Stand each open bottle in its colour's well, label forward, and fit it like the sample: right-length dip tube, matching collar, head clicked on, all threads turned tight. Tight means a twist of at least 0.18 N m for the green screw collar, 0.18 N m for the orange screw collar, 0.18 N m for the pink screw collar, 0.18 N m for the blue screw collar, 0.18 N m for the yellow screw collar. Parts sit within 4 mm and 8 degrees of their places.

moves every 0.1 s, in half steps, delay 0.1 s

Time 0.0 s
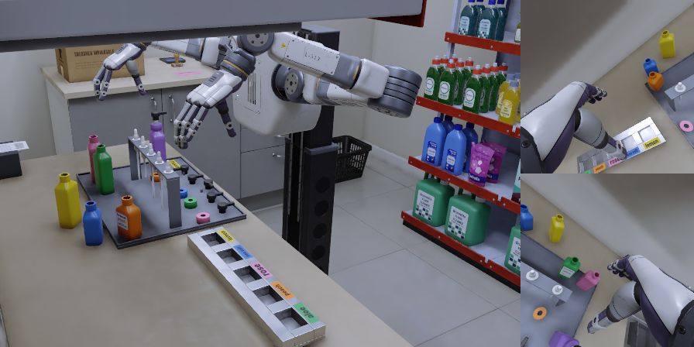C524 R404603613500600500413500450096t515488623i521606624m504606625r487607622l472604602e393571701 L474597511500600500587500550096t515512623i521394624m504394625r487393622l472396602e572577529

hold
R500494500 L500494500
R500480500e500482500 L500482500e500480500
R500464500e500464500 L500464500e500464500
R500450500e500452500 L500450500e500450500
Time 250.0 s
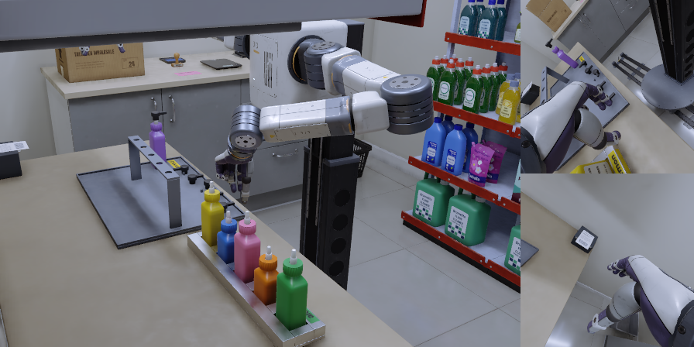C524 R374585682500600500410500456096t515488623i521606624m504606625r487607622l472604602e444571751 L486644545501600500530500405049t515485625i524422626m506421625r490459566l479461560e568577499

L443538581501504502500
L453536562
L470532542
L486518520
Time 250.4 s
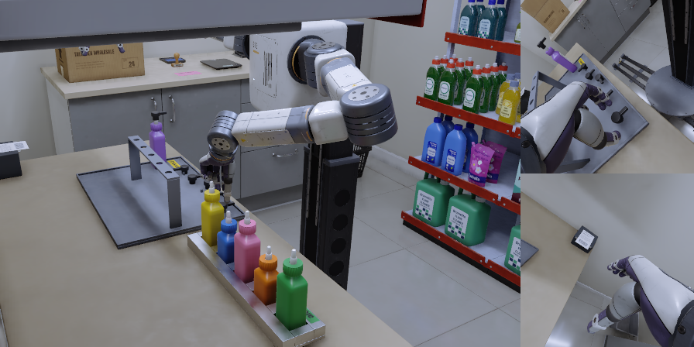C524 R374586682500600500410500456096t515488623i521606624m504606625r487607622l472604602e444571751 L478651556501600500529500404049t515485625i524422626m506421625r490459566l479461560e551581496

L497504505
hold
hold
hold
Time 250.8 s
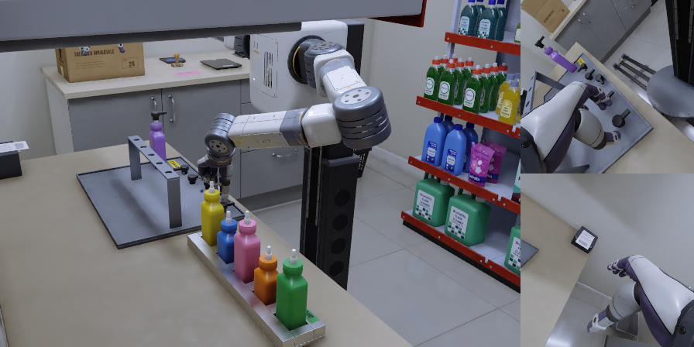C524 R374585682500600500410500456096t515488623i521606624m504606625r487607622l472604602e444571751 L477651557500600500529500404049t515485625i524422626m506421625r490459566l479461560e550581495

L500514497500498500500t500497500i500503500m500503500
L500530497500496500500t500488500i500513500m500512500
L502536499t500488500m500512500
L500532500t500488500i500513500m500513500
L500518500t500491500i500507500m500506500
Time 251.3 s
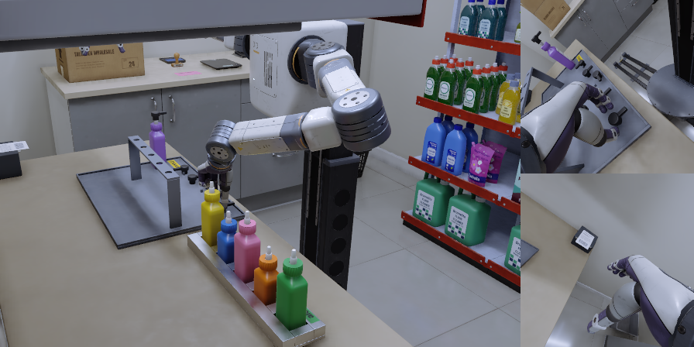C524 R374585682500600500410500456096t515488623i521606624m504606625r487607622l472604602e444571751 L477657556500600500530500405026t515475625i524433626m506433626r490459566l479461560e549583496

L500508500t500496500m500505500
Lt501494498i499505498m500503498l500500499
Lt502486495i499508497m499506497r500500497l500500497
L502498499t502478492i498511496m499509495l501500497
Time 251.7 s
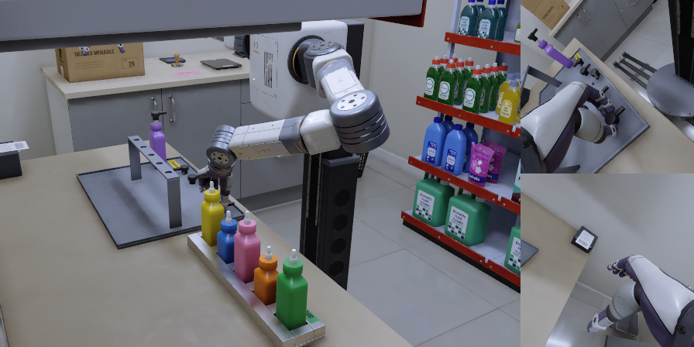C524 R374585682500600500410500456096t515488623i521606624m504606625r487607622l472604602e444571751 L477659556500600500530500405019t515471624i524437626m506438625r490460564l479461558e549584496

L502480496t502479493m499508496r500500497
L508458491t502479493i498512496m500510496r500500497l501499497
L524448466i498513496
L541446443500498500500r500500497l500500498
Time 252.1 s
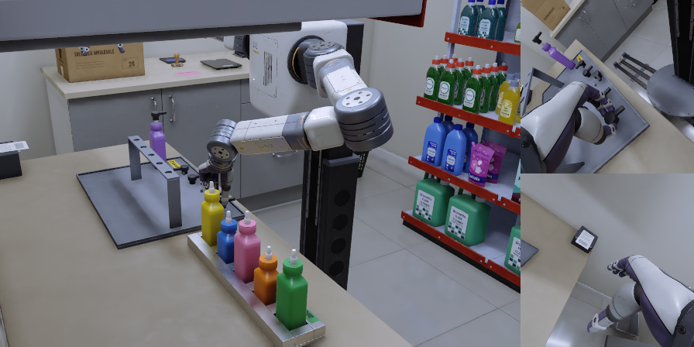C524 R374586682500600500410500456096t515488623i521606624m504606625r487607622l472604602e444571751 L481651552500600500530500405018t515470624i524438626m506438625r490460561l479460555e554581496

L551448424r500500497l500500498
L550448414
L539450411r500499498l500499498
L529450408
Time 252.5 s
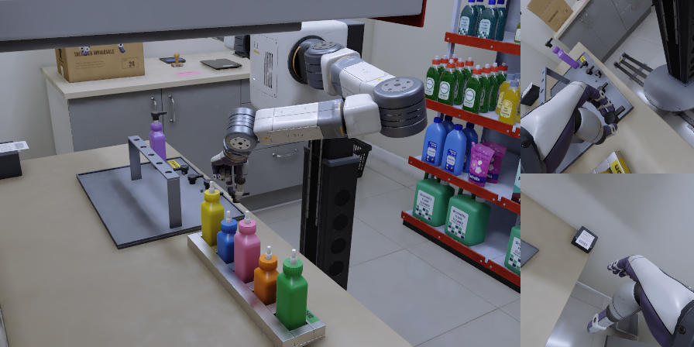C524 R374585682500600500410500456096t515488623i521606624m504606625r487607622l472604602e444571751 L489641537499600500531501405018t515471624i524438626m506438625r491460558l479460553e572576500

L518448405499498498500
L510448401r499499498l500499499
L500448402
L491450402
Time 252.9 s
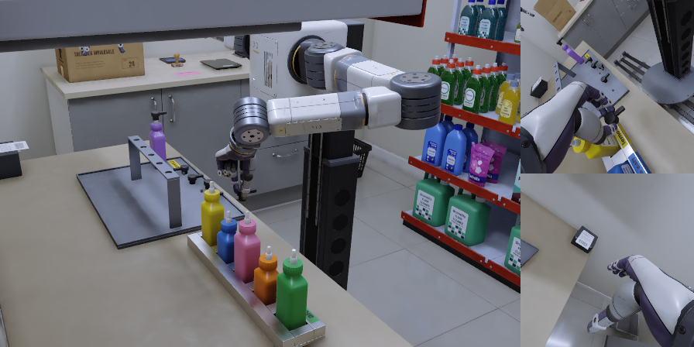C524 R374585682500600500410500456096t515488623i521606624m504606625r487607622l472604602e444571751 L492630517499600500532500405018t515471624i524438626m506438625r490458556l478459551e576574502

L479454402
L470460407500498500500
L472484429
L481506450
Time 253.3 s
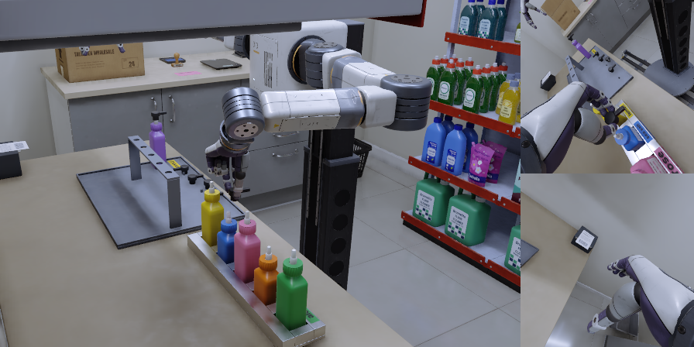C524 R374586682500600500410500456096t515488623i521606624m504606625r487607622l472604602e444571751 L487623497499600501533501406018t515471624i524438626m506438625r490458556l478459551e568575499

L492514475
hold
L500502500
hold
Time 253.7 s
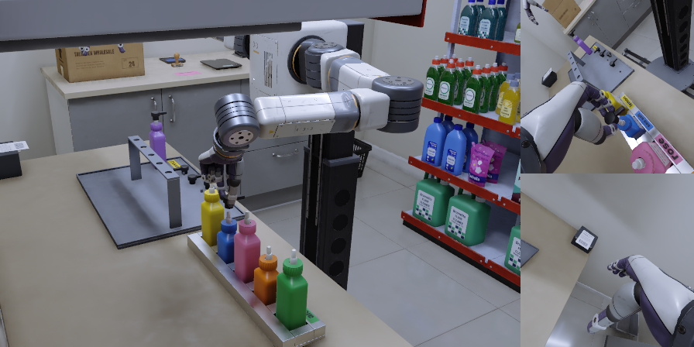C524 R374585682500600500410500456096t515488623i521606624m504606625r487607622l472604602e444571751 L486624495499600500533501406018t515471624i524438626m506438625r490458556l478459551e566575498

Lt503479493m500509497r500499500l500499500
L497506500500496500500
L497512500500492500500
L500518500
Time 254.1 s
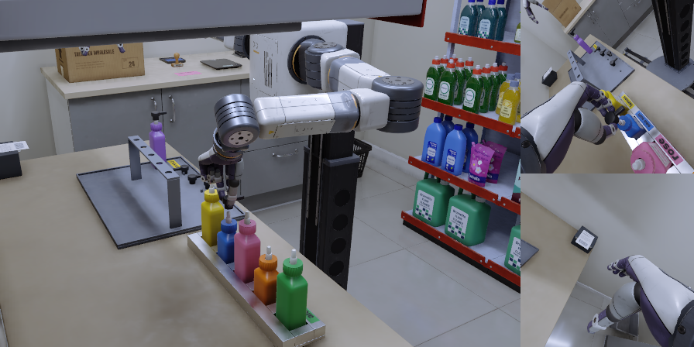C524 R374586682500600500410500456096t515488623i521606624m504606625r487607622l472604602e444571751 L485625495499600500535500406018t515471624i524438626m507438625r490457556l478458551e566575498

L500516500
L500510500
hold
L500504500
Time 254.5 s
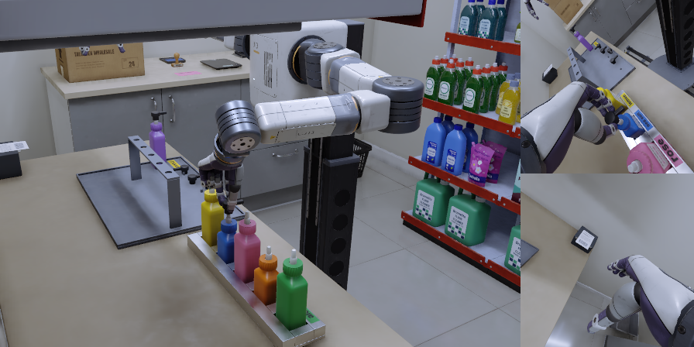C524 R374585682500600500410500456096t515488623i521606624m504606625r487607622l472604602e444571751 L486627495499600500536500407018t515471624i524438626m507438625r490457556l478458551e566576499

hold
Lt504475491i497515495m499511495
L502508499t505466485i496520492m499516493
L500514497t505464484m499516492
L500518497t505464483i497521491m499517492
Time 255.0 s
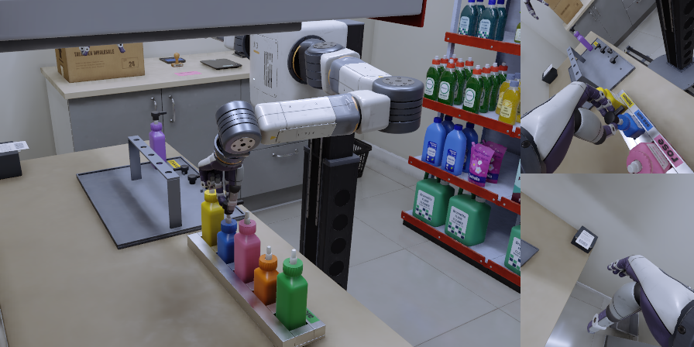C524 R374585682500600500410500456096t515488623i521606624m504606625r487607622l472604602e444571751 L485628495499600500536500407017t515470624i523438626m507438625r490457556l478458551e566576499

L500520497
hold
L502514499
hold
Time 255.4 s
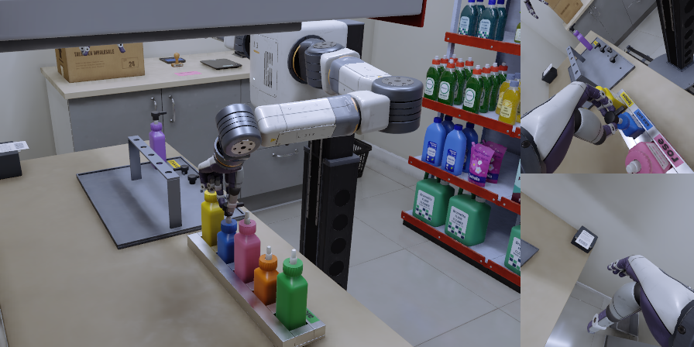C524 R374586682500600500410500456096t515488623i521606624m504606625r487607622l472604602e444571751 L485629495499600500536500407016t515470624i525439625m508438625r490457556l478458551e566576498

hold
L502520496500498497500
L503526495500494497500
L503532495
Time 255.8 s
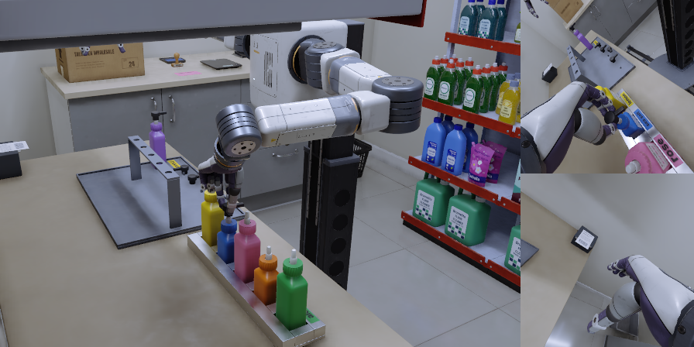C524 R374586682500600500410500456096t515488623i521606624m504606625r487607622l472604602e444571751 L485629495499600500538500408016t514470624i525439625m508438625r490457556l478458551e566576499

L503536492t505464484i495519493m498518492
L503536492
hold
hold
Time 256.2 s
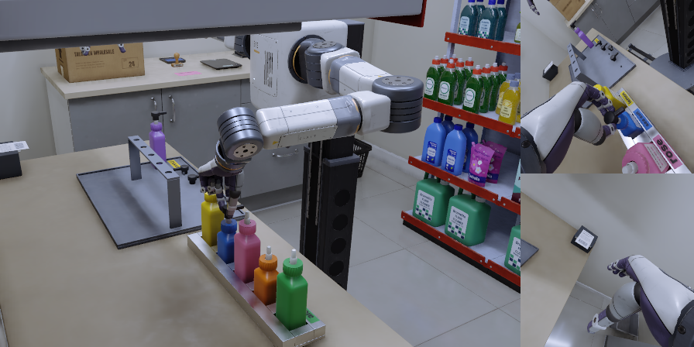C524 R374586683500600500410500456096t515488623i521606624m504606625r487607622l472604602e444571751 L486630495499600500539500408016t513470624i524439625m508438625r490457556l478458551e566576499

L502514496t505472490i497515495m498514495
L500496500t501490498i499505499m499505499
L500470503t500501500i500499500m500499500
L501448513500502500500t500503500i500497500m501497500
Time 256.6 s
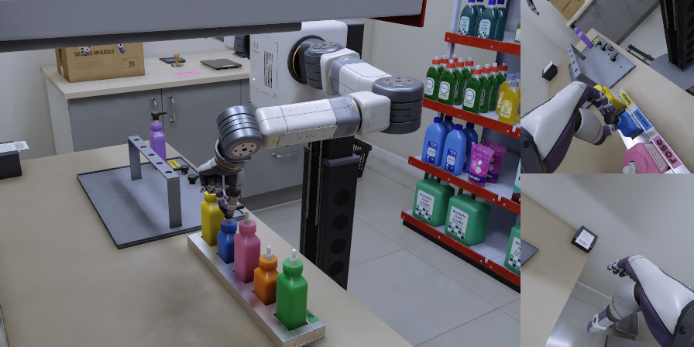C524 R374586681500600500410500456096t515488623i521606624m504606625r487607622l472604602e444571751 L486628495500600500539500408019t513472624i525438626m507437626r490457556l478458551e567576499

L509454547t500504499i500495499m501495499
L515478585500504500500t501514499i500483499m500484499r500501502l501502503
L517508602500504500500t502512500i499485500m499486500r500502506l500501503
L514530604i499491500m499491500r500500505l500501504
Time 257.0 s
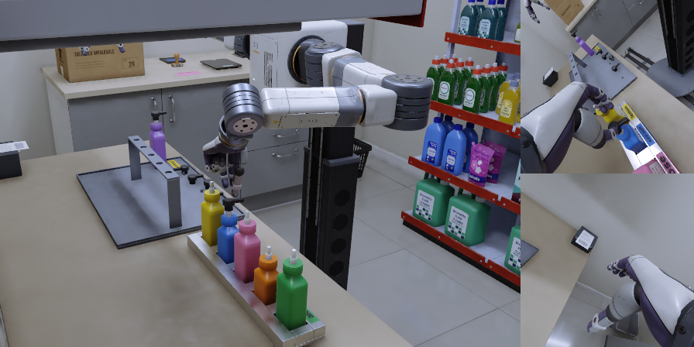C524 R374585682500600500410500456096t515488623i521606624m504606625r487607622l472604602e444571751 L488623509500600500537500407045t514483623i524423625m507423625r490459559l478459553e572575501

L507544605502502499500t501502501r500501503l500501502
L497544603500504500500m499500500r500500502l500500502
L487544604r500500502l500500502
L481544604501502502500r500500502
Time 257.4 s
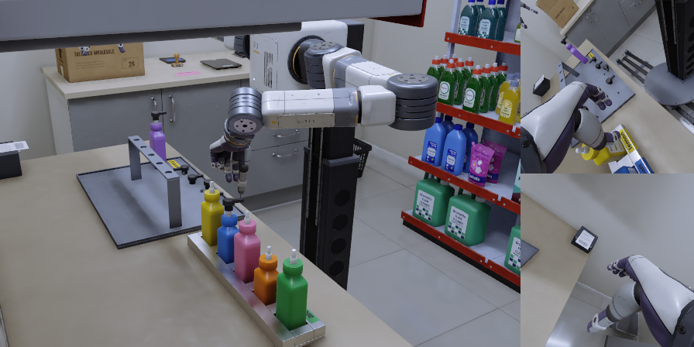C524 R374585682500600500410500456096t515488623i521606624m504606625r487607622l472604602e444571751 L488632531500600499535499406049t515486624i524422625m506421625r490459563l478460556e573575501

L476544603503502500500r500500502l500500502
L469544601502504499500r500500502l501500501
L461542595500504500500r500500502e418522479
L454542593r500501501l501501501e403526483
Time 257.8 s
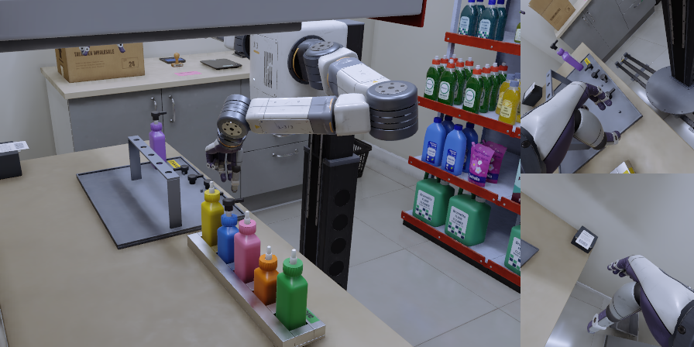C524 R374585682500600500410500456096t515488623i521606624m504606625r487607622l472604602e444571751 L480642554501600499532499405049t515485624i524422625m506421625r490459566l478460558e560580497

L447540588501502502500e394528488
L446542587501504502500
L453538565
L467534544l500500501
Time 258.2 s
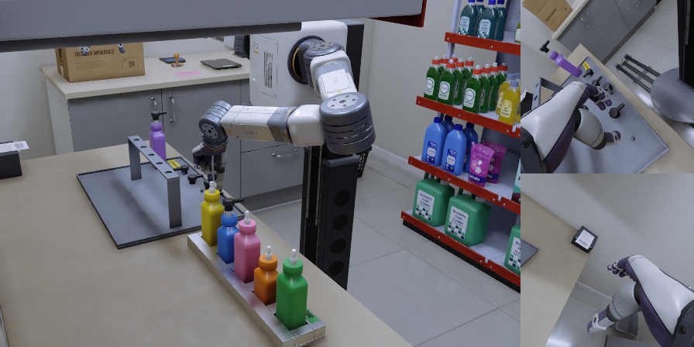C524 R374586682500600500410500456096t515488623i521606624m504606625r487607622l472604602e444571751 L471649569500600500530500405049t515485624i524422625m506421625r490460566l479461559e539586496

L484520522
hold
L502500499
hold
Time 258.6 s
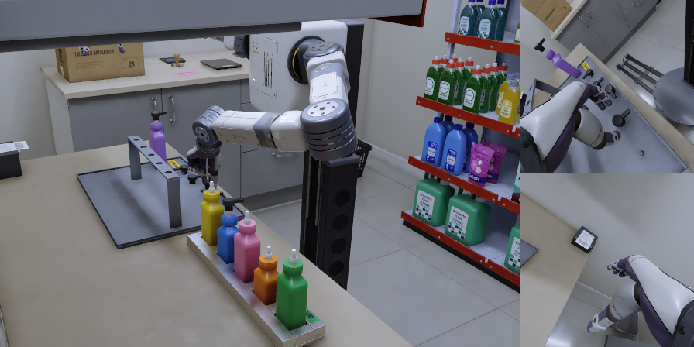C524 R374585682500600500410500456096t515488623i521606624m504606625r487607622l472604602e444571751 L469652571500600500531500405049t515485624i524422625m506421625r490460566l478461560e535588496

hold
hold
L500514500t500488500i500512500m500511500
L500530500
L500536500t500488500i500512500m500511500
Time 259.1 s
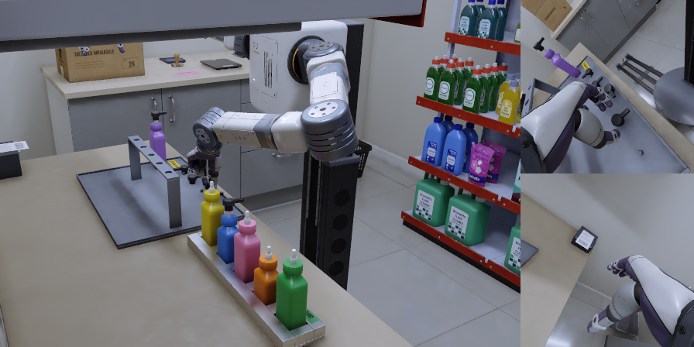C524 R374585682500600500410500456096t515488623i521606624m504606625r487607622l472604602e444571751 L469655571500600500531500405029t515475625i524432625m506431625r490460566l478461560e535589496

L500530500t500495500i500502500m500504500
L500518500t501495499i500502500m500502500r500500499l500500499
L500508500t501487496i499507498m500506498r500500497l500500497
Lt502480493i499511497m500510496l501500497
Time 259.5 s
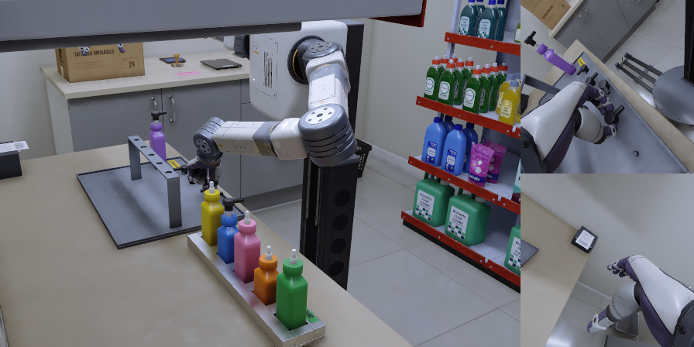C524 R374585682500600500410500456096t515488623i521606624m504606625r487607622l472604602e444571751 L469659571500600500531500405020t515470624i524435625m506435625r490460565l478461559e534591497

Li499511497r500500497
L500496500t502482494i498511497r500500497l501499498
L500478500t502486496i498509498m500507498l501500498
L502456496t501489497i498508498m500505499r500500497l500500498
